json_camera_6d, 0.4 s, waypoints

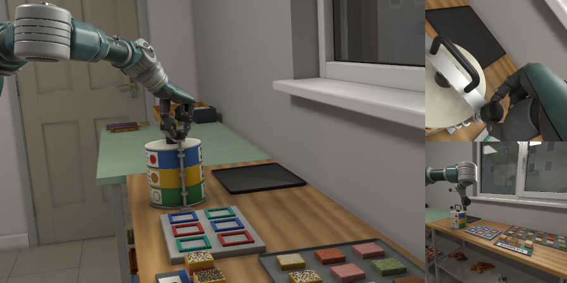R -86 -24 1383, 7 98 19, 83 -16 54, 12, tips 9 28 123, 17 65 125, 7 45 63, -10 42 56, -22 42 51. Base. Camera 1272, -7 -98 -18
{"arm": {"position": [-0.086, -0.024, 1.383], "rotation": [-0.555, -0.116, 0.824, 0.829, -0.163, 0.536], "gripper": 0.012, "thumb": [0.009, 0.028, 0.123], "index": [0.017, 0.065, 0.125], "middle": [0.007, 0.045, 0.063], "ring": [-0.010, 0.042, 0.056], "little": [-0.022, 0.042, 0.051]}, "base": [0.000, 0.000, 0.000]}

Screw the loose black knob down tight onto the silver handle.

{"arm": {"position": [-0.085, -0.023, 1.384], "rotation": [-0.347, -0.147, 0.926, 0.935, -0.128, 0.330], "gripper": 0.000, "thumb": [0.023, 0.060, 0.111], "index": [0.021, 0.035, 0.112], "middle": [0.007, 0.045, 0.063], "ring": [-0.011, 0.043, 0.056], "little": [-0.021, 0.041, 0.051]}, "base": [0.000, 0.000, 0.000]}
